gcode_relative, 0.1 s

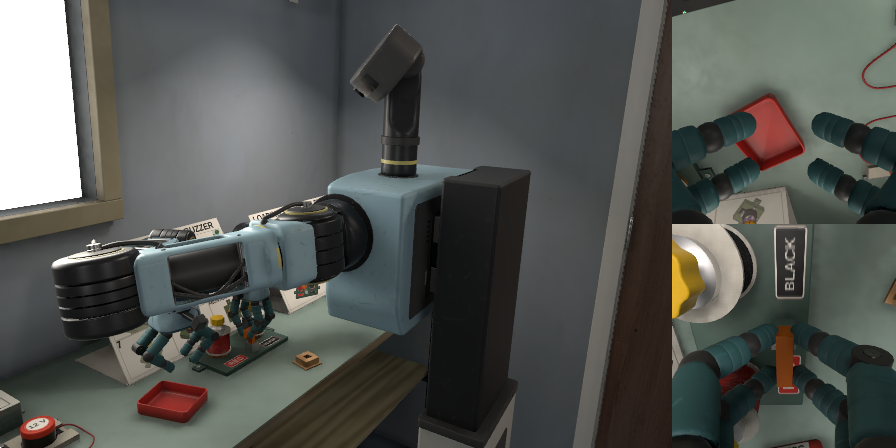R 438 -56 67, 0 0 -100, -100 1 0, 7, tips 18 -11 130, 19 12 130, -19 12 131, -19 -11 130. L 351 242 132, 0 0 -100, 23 97 1, 32, tips 19 24 109, 19 -24 109, -19 -24 110, -19 24 109. Base. Camera -341 834 622, 51 -82 -24, -85 -53 3

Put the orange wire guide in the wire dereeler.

T1 G91 G1 X-0.1 Y0.6 Z1.2 A0.0 B0.0 C0.0 S0.0
T1 M100 (thumb) 0.0 -8.2 3.1
T1 M100 (index) 0.0 13.2 6.1
T1 M100 (middle) 0.0 12.6 6.4
T1 M100 (ring) 0.0 -13.5 6.0
T2 G91 G1 X0.0 Y0.0 Z0.0 A0.0 B0.0 C0.0 S31.8
